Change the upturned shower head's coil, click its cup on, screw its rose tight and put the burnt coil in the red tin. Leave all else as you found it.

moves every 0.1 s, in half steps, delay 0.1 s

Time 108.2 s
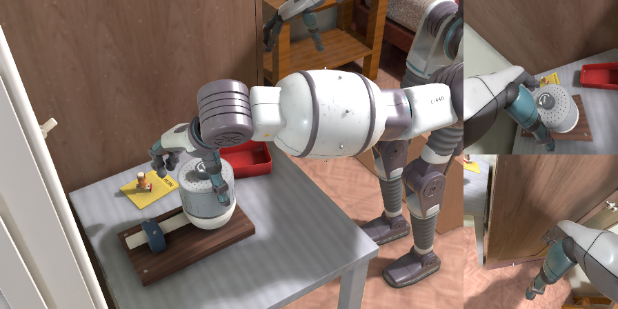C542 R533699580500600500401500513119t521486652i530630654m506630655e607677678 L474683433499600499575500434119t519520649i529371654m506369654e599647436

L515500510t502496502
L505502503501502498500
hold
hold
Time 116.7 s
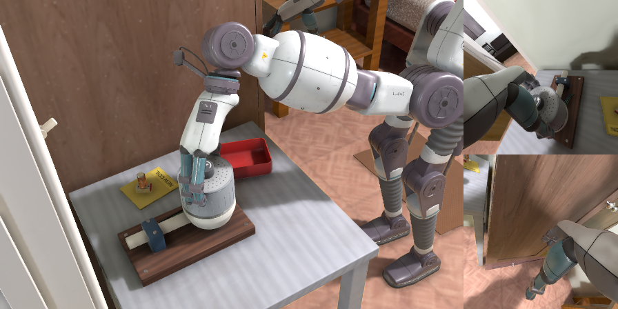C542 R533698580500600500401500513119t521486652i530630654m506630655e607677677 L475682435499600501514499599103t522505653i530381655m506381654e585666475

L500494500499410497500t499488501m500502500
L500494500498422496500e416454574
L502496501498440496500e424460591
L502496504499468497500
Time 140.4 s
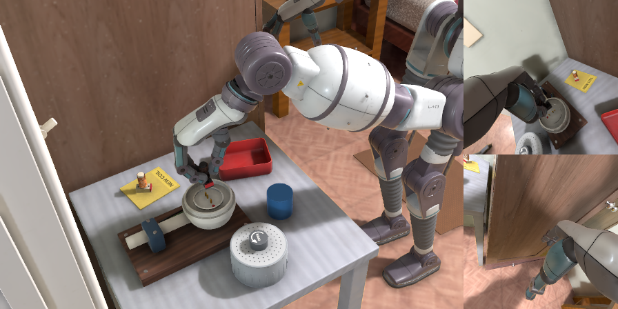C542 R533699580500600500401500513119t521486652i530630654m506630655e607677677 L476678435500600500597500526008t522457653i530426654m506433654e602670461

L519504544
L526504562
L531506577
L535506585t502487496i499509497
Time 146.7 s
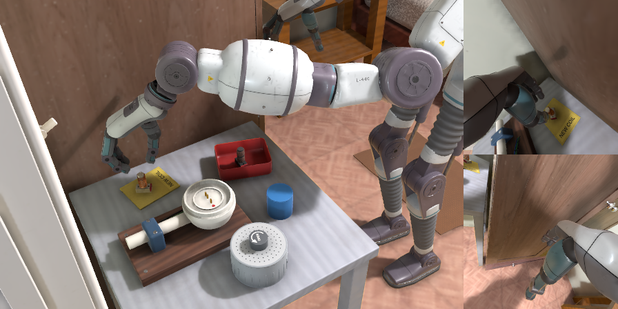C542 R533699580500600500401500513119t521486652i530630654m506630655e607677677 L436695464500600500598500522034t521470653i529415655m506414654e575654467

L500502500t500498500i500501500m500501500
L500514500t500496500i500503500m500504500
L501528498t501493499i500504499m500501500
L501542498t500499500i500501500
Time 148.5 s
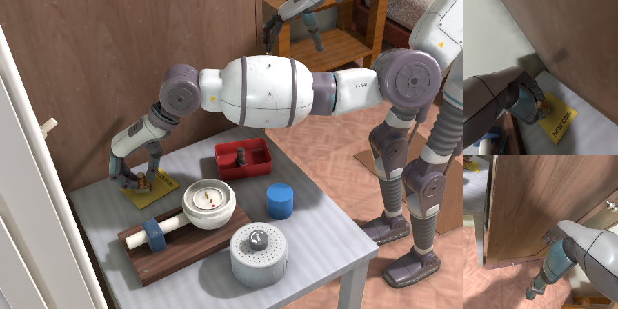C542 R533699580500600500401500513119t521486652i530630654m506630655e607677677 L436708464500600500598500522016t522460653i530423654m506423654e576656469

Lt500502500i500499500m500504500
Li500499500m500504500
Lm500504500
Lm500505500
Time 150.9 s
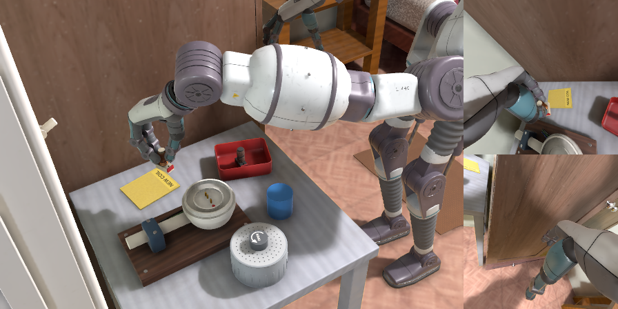C542 R533699580500600500401500513119t521486652i530630654m506630655e607677678 L457680448499600499588501453007t522458653i530426655m506434654e589648444

L574500446501538498500
L572502449501536498500
L560504456501532498500
L537514472501520498500
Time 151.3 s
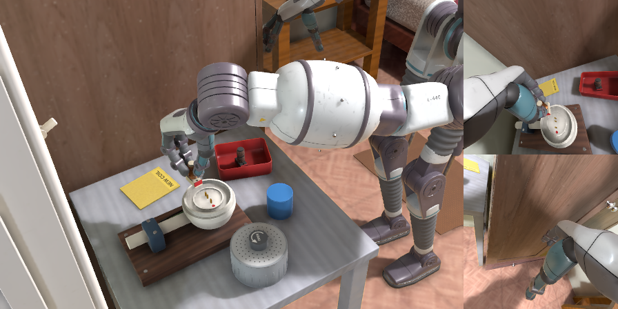C542 R533699580500600500401500513119t521486652i530630654m506630655e607677678 L473680437499600499572500431007t522458653i530426655m506434654e597646436

L518518488502510497500
hold
L498500499
hold
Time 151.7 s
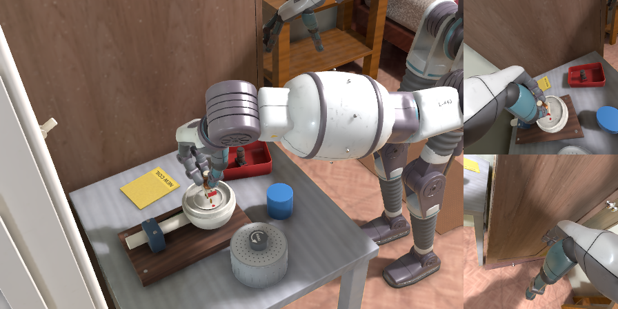C542 R533699580500600500401500513119t521486652i530630654m506630655e607677677 L476683435500600500567500426007t522458653i530426655m506434654e597645435

hold
hold
L500506500500498500500
L498514499500496500500
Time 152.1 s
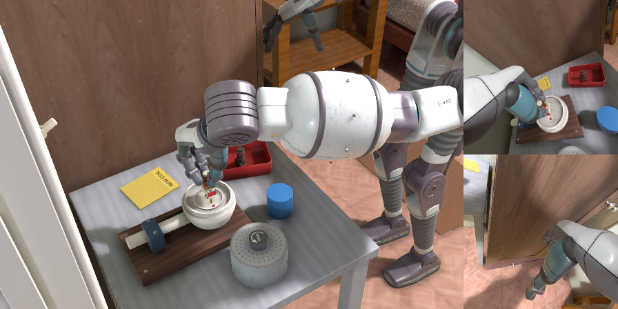C542 R533699580500600500401500513119t521486652i530630654m506630655e607677677 L476683435500600500567500426007t522458653i530426655m506434654e598646436

L498516499500496500500
L499514497
L501512498
L500512500
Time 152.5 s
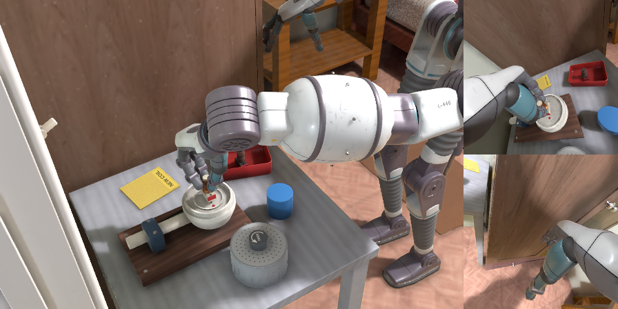C542 R533699580500600500401500513119t521486652i530630654m506630655e607677677 L476686434500600501569500427007t522458653i530426655m506435654e598647436

L500510500
hold
hold
L500512500t503482495i499513496m500504499
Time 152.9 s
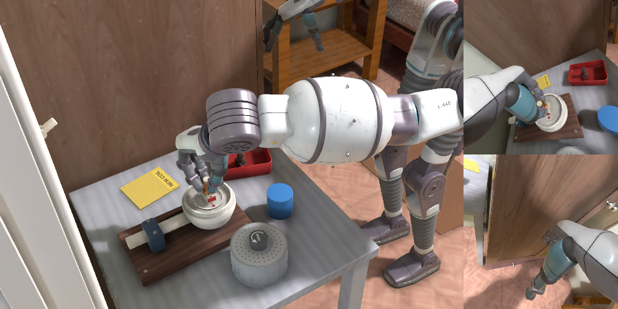C542 R533699580500600500401500513119t521486652i530630654m506630655e607677678 L476687434500600501569501427007t522458653i530426655m506435653e598647436

L500516500t504476492i499517494m500506498
L500520500t504475491i499517493
L498524499i499518493m500506497
L498526499t504475491
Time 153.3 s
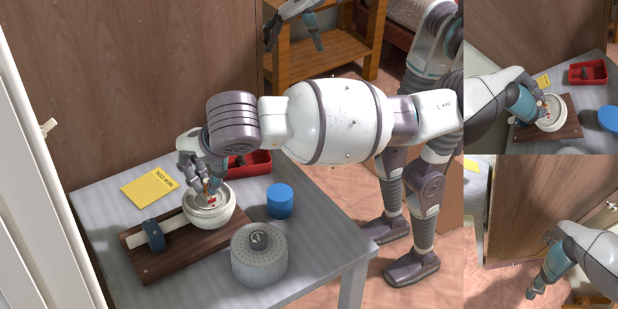C542 R533699580500600500401500513119t521486652i530630654m506630655e607677678 L476688434500600501569501427006t522457653i530427654m506436654e598647437

L500526500498500499500
L500528500t502476491i499517494m501506497
hold
hold
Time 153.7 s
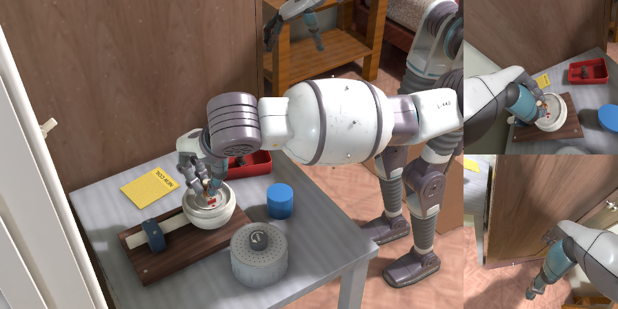C542 R534699580500600500401500513119t521486652i530630654m506630655e607677678 L476688434499600500569501427005t521457652i529427654m506437653e598647437

L498512499t501487496i500509497m500503498
L498498499t500500501i501500500m499500500
L498496499t500501500i500499500m500499500
hold
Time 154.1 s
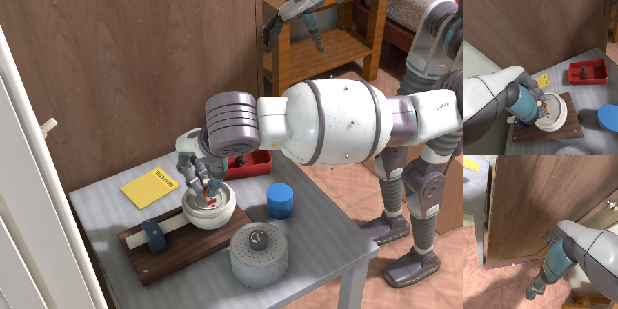C542 R533699580500600500401500513119t521486652i530630654m506630655e607677678 L476688434500600500569500427008t521459653i530425655m505436653e598647437

Lt500500499i499499500m500499500
Lm500498500
Lt500504500i500496500m500494500
Lt500509500i500491499m500484500
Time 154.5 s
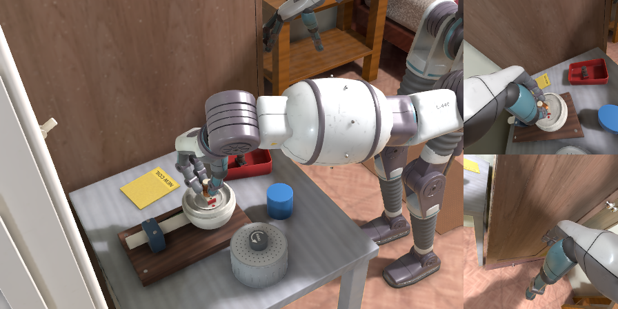C542 R533698580500600500401500513119t521486652i530630654m506630655e607677677 L476688434500600500569500427012t521461653i529423655m506433653e598647437

Lt500512500i500488499m500483500
L502500501t500512500i500488500m500483501
L502490501t500511500i500489500m500486501
L501478498t500510501i500490501m500488501
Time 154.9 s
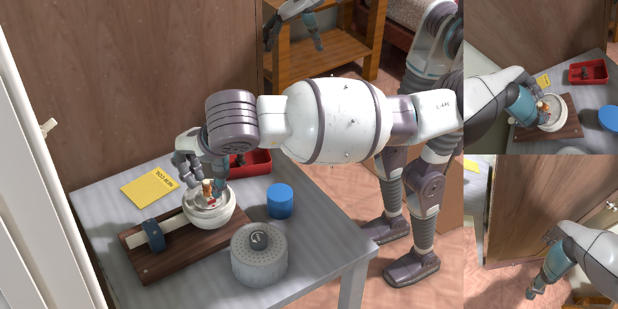C542 R533698580500600500401500513119t521486652i530630654m506630655e607677677 L476687434500600500569500427043t521474653i530409654m505412654e598647436

L501458498500498500500t500511500i500490500m500488500
L508446503500494500500t500511500i500489500m500489500
L532458509500474500500t500510500i500491500m500490500
L559480515501452498500t500506500i500495500
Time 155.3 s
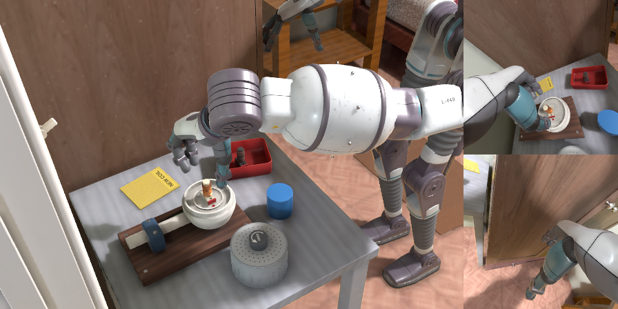C542 R533699580500600500401500513119t521486652i530630654m506630655e607677677 L478677435500600499575500434070t521487653i530396654m505398654e602646434

L576496519500440500500t500502500i500499500
L580498521501434503500
L581502522502432501500t500499500
L580504524503434499500
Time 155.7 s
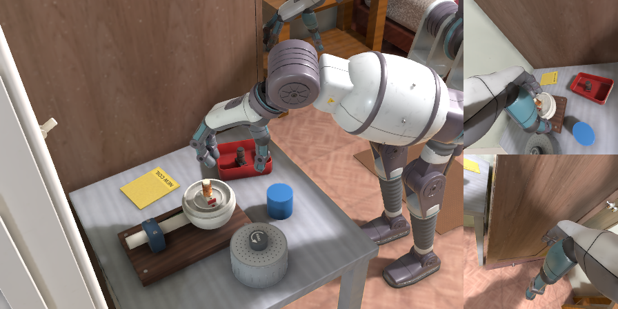C542 R533698580500600500401500513119t521486652i530630654m506630655e607677678 L496676440500600500597500477074t521489653i530395654m505395654e627657432

L578514523501434498500
L575528520500438500500
L555550514500454500500
L532570509499472497500
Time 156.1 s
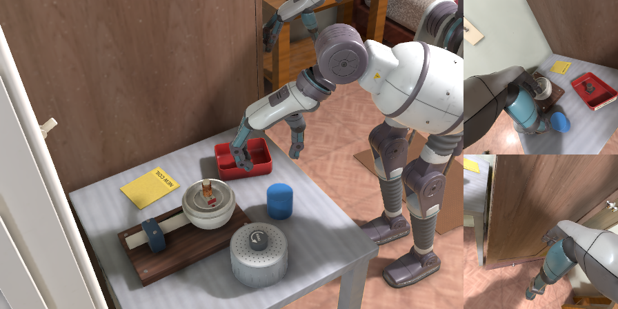C542 R533698580500600500401500513119t521486652i530630654m506630655e607677678 L511681444499600500598501520073t521489653i530395654m505395654e644665438

L512578503499488497500
L502572501
L500556500
L502536501
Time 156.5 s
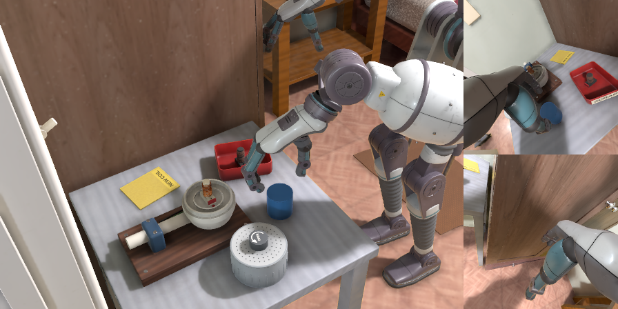C542 R533699580500600500401500513119t521486652i530630654m506630655e607677677 L512696444500600500597500526073t521489653i530395654m505395654e648670443

L502518501
hold
hold
L500512500t500498500i500502500m500502500
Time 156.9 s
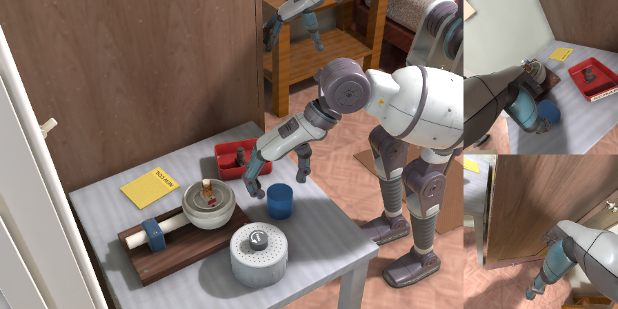C542 R533699580500600500401500513119t521486652i530630654m506630655e607677677 L513698444500600500597500525073t521489653i530395654m505395654e649670443

L503526499i500501500m500501500
L503540499t501492500i500505500m500502500
L501548498t500499500i500501500
L502544501t500497500i500503500m500502500
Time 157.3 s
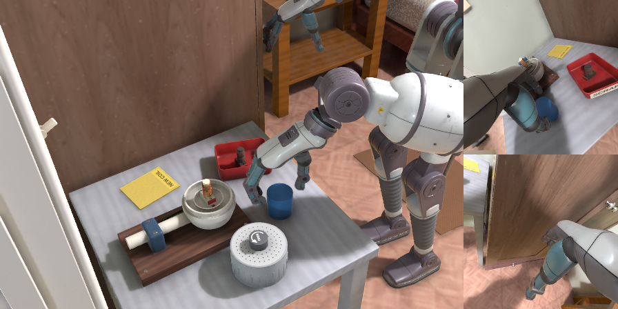C542 R533699580500600500401500513119t521486652i530630654m506630655e607677677 L513706444500600500597500525066t522484653i530398654m505397654e651671445

L502532501t500502500i500501500
L500516500t500501500
hold
hold
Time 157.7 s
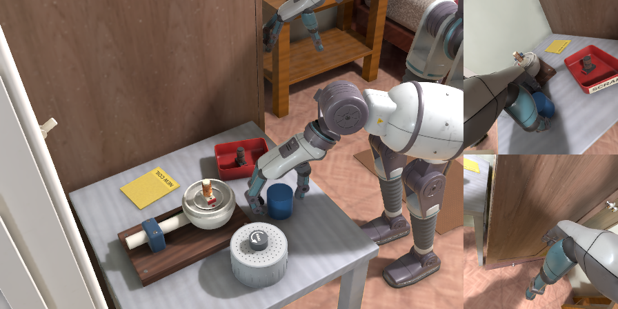C542 R533699580500600500401500513119t521486652i530630654m506630655e607677677 L513710444500600500597500525066t521485653i530399654m505398655e651672446

Lt500498500i500502500m500502500
Lt500495500i500505500m500505500
Lt500492500i500508500m500508500
Lt500490500i500510500m500510500
Lt500489500i500511500m500511500
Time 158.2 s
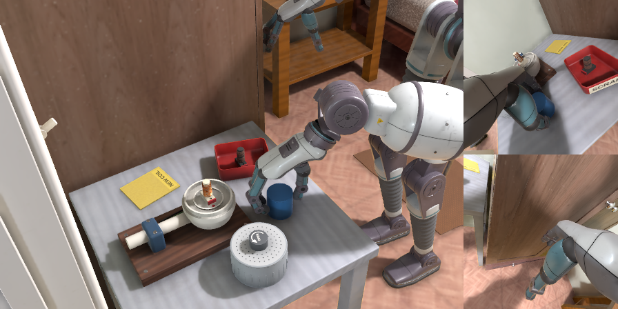C542 R533699580500600500401500513119t521486652i530630654m506630655e607677677 L513710444500600500597500525052t521478653i529406655m506406655e651672446

Lt499500500i501500500m500505500
Lt500496499i500504499m500501499
Lt501481496i500512497m501504498
Lt503468492i499520495m501509497
Lt504465491i499522495m501511497
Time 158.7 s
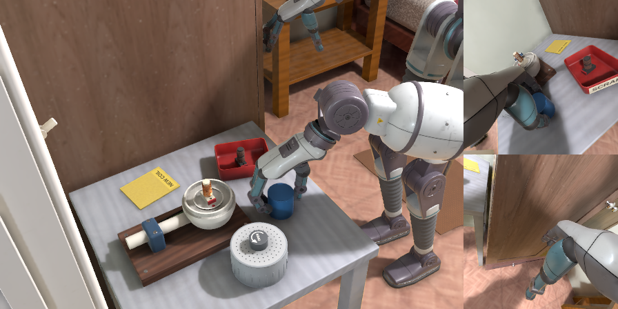C542 R533699580500600500401500513119t521486652i530630654m506630655e607677677 L513710444500600500597500525047t521477653i530409654m506409654e651672446

L500498500t504465491i499524495m500513497
L500486500
L500470500i500524494
L500446500
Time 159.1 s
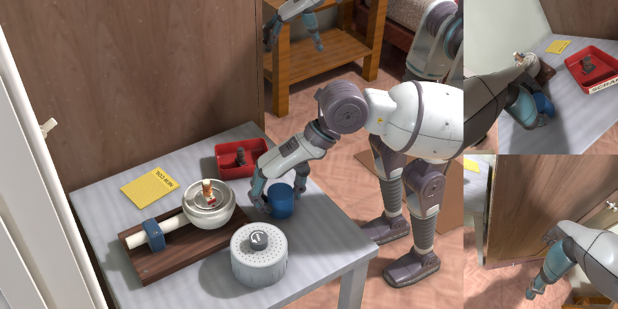C542 R533699580500600500401500513119t521486652i530630654m506630655e607677677 L513708444500600500597500525046t521476653i530410655m505410655e651672446

L500426500
L500410500
L498406499
L489406498
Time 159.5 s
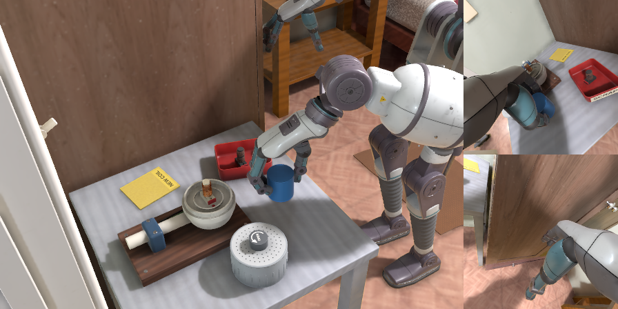C542 R533699580500600500401500513119t521486652i530630654m506630655e607677677 L513691444499600500597501525046t521476653i531410655m505411655e647668441

L476414494
L451438487
L428464482
L417486481
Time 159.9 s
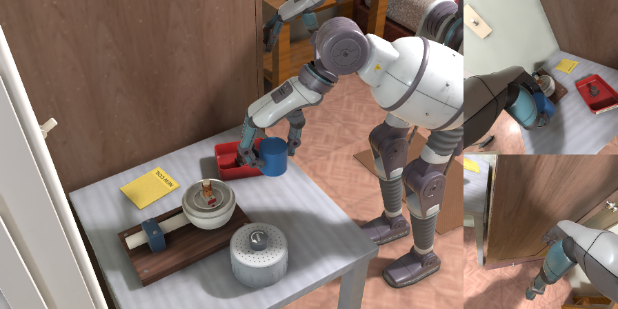C542 R533699580500600500401500513119t521486652i530630654m506630655e607677677 L505675442500600500597500525046t521476653i531410655m505411655e633664438

L415496480
L416498479
L418500480
L426512482
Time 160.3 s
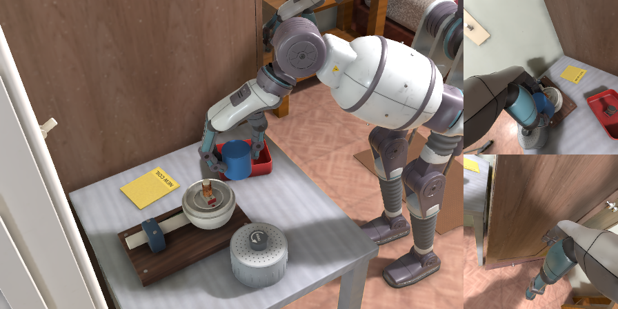C542 R533699580500600500401500513119t521486652i530630654m506630655e607677677 L487674438501600500597499525046t521476653i531410655m505411655e616660440

L438526486
L463542490
L489550495
L502548501
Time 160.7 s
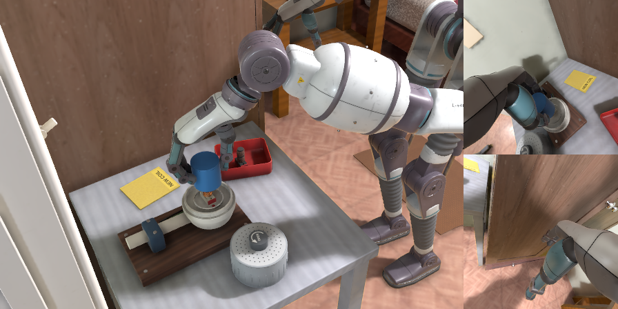C542 R533699580500600500401500513119t521486652i530630654m506630655e607677677 L476680435501600500597499525046t521476653i531410655m505411655e610660443

L502534501
L500516500
hold
hold
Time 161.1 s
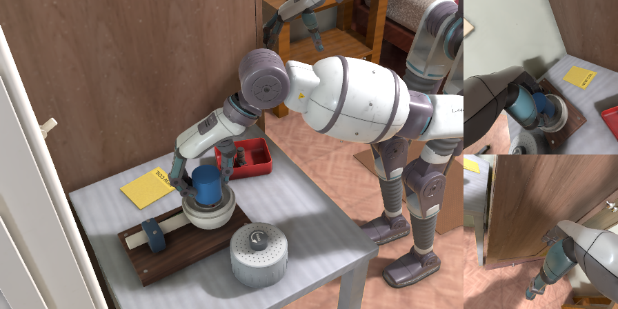C542 R533699580500600500401500513119t521486652i530630654m506630655e607677677 L476686435500600500597500525046t521476653i531410655m505411655e611662444

hold
L500508500
L498514499
L498516499
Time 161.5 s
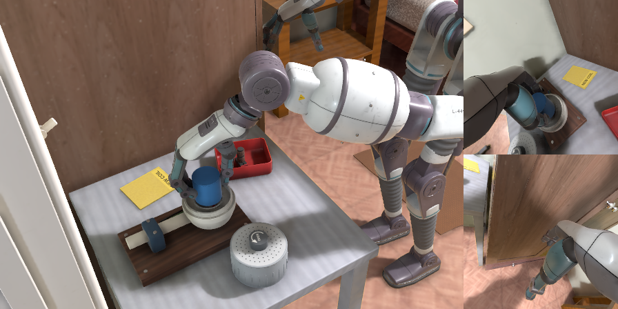C542 R533699580500600500401500513119t521486652i530630654m506630655e607677677 L476688435500600500597500525046t521476653i531410655m505411655e611662444

L500512500
L500512500t505464490i498523494
L500518500
L501520498
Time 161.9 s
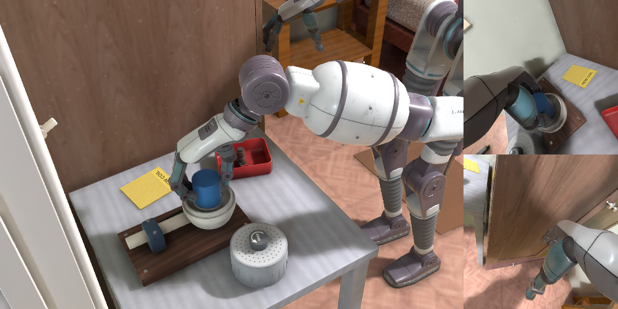C542 R533699580500600500401500513119t521486652i530630654m506630655e607677678 L476689435499600500597501525046t522477653i530410654m505411654e612662445

L501524498
hold
Lt502464490i500522494
hold
hold
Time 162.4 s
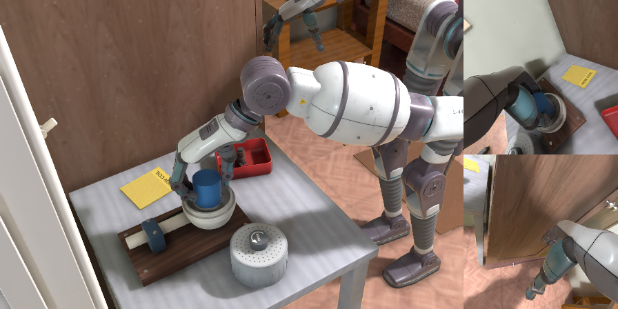C542 R534699580500600500401500513119t521486652i530630654m506630655e607677678 L476689435498600499597502525045t522477653i530410654m505412653e612663445

L501526496
L501528496
L501532496
L501534496
hold
